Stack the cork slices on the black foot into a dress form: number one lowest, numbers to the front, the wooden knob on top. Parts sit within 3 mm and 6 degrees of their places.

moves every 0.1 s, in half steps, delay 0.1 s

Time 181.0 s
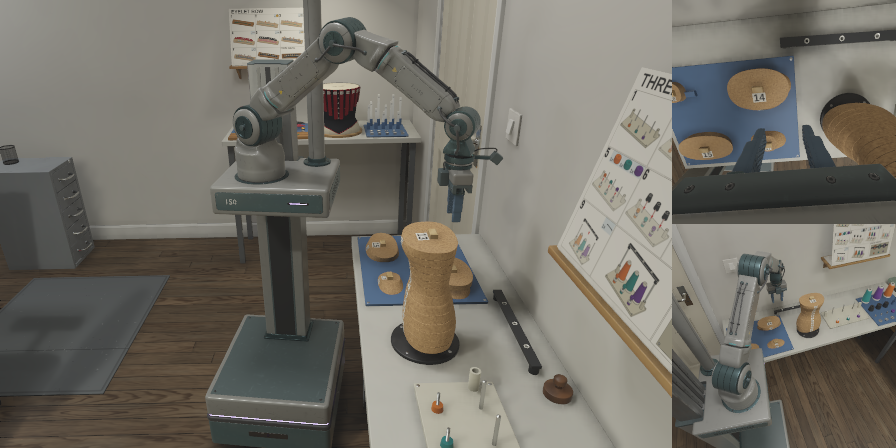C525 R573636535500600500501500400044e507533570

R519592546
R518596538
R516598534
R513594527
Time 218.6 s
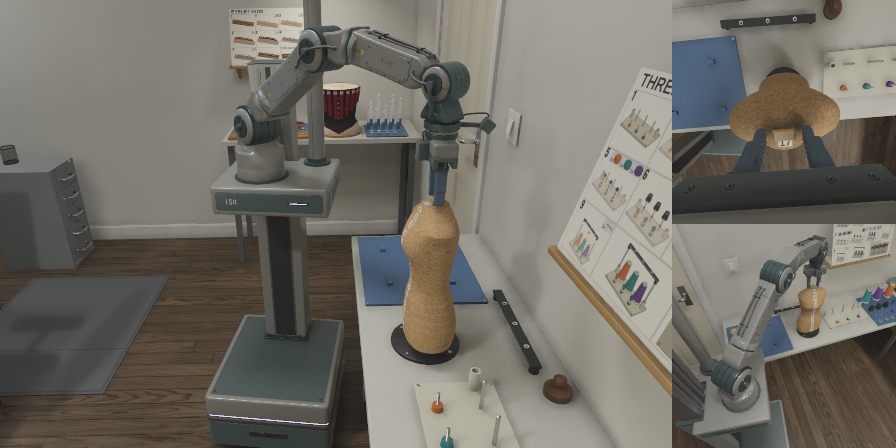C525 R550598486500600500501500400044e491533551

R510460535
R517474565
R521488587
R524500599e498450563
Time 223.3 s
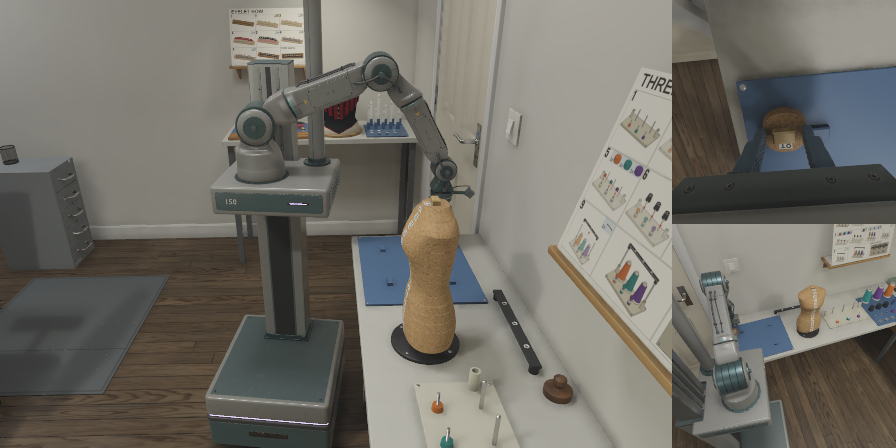C525 R580684610500600500501500400044e530554607

hold
hold
R500498500500502500480
hold
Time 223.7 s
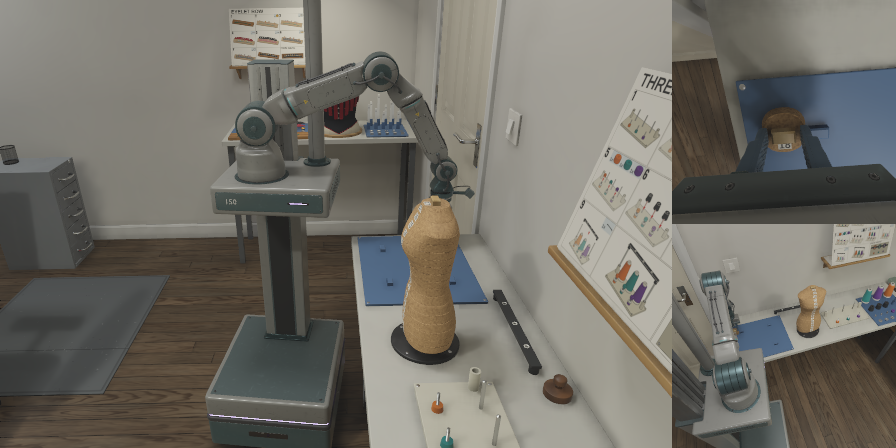C525 R580684610500600500502500400027e530554607

hold
R498500501
R498494501
R500480500
R500456500
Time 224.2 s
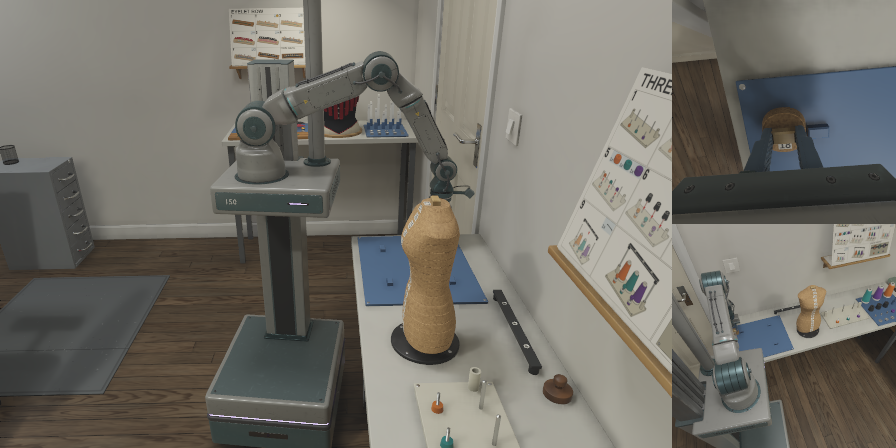C525 R580683610500600500501500400027e529552607

R499430498
R498410490
R494402477
R490400465
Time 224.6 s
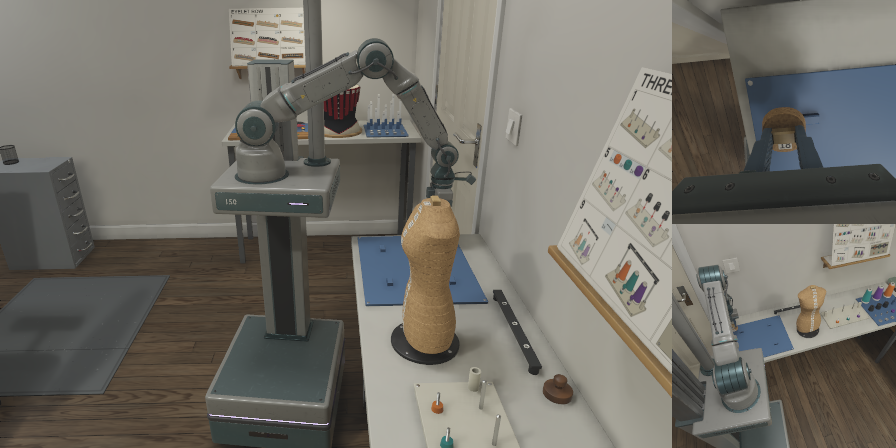C525 R579667608500600500501500400027e522539605

R490400459e454434482
R489402452e452440482
R488404446
R484408441
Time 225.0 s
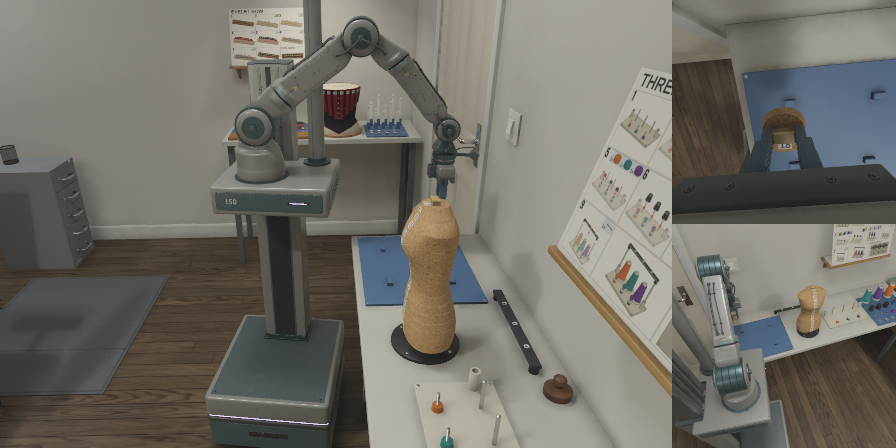C525 R577646599500600500501500400027e512526601

R485412439
R483416435
R483418431
R482422427
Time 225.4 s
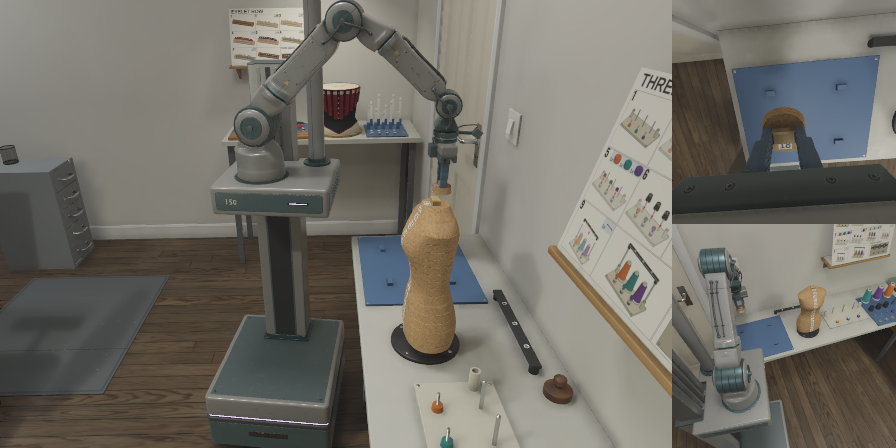C525 R574627585500600500501500400027e502517595

R482424422
R482428418
R478434415
R478438413
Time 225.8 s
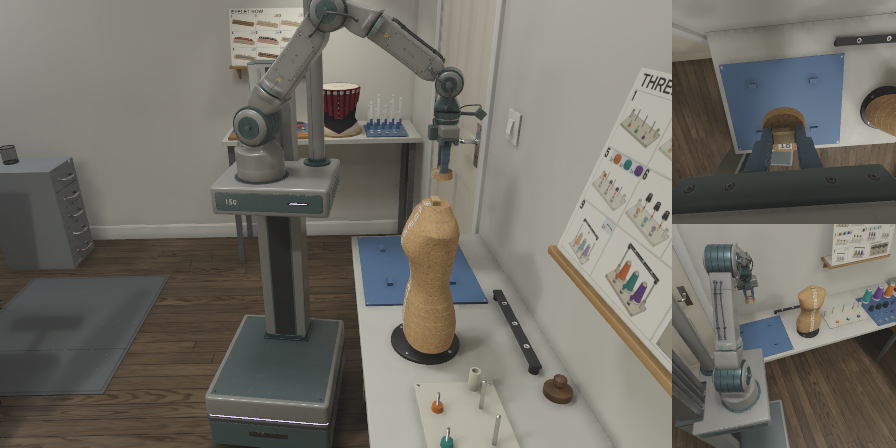C525 R570611568500600500501500400027e494512589

R477440412
R478444409
R478452404e488500475
R477458403
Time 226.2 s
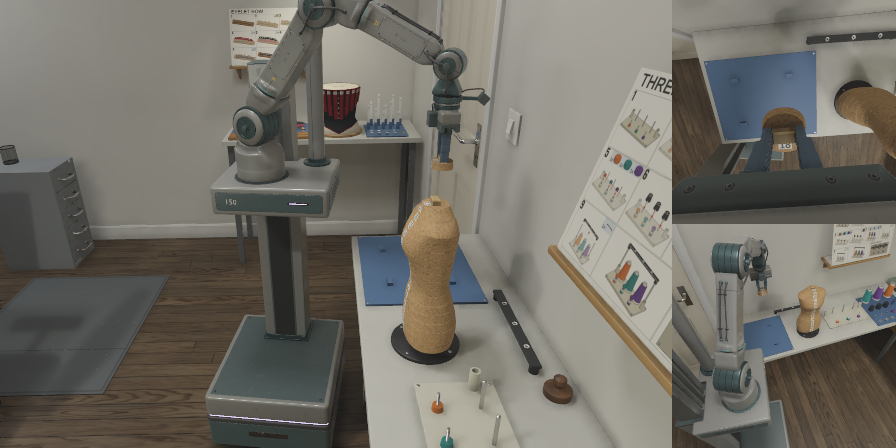C525 R565598549500600500501500400027e490511583

R476462401
R475466399
R474472397
R474480397
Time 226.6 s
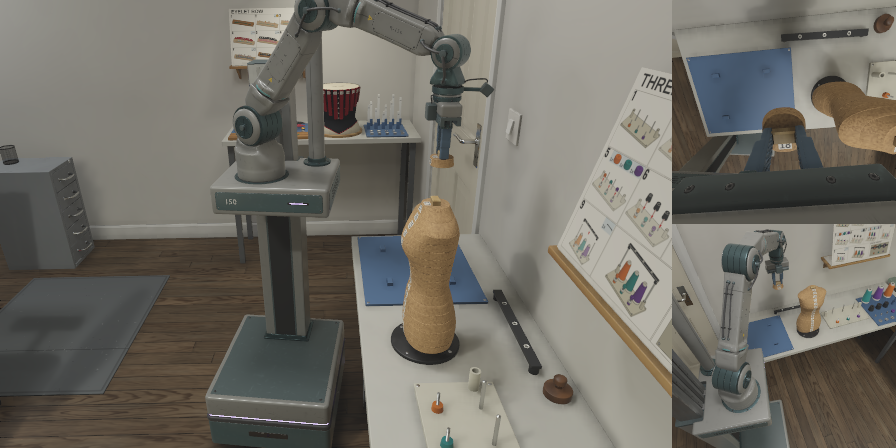C525 R560590527500600500501500400027e489514574

R474486395
R473492394
R473498394
R473508400
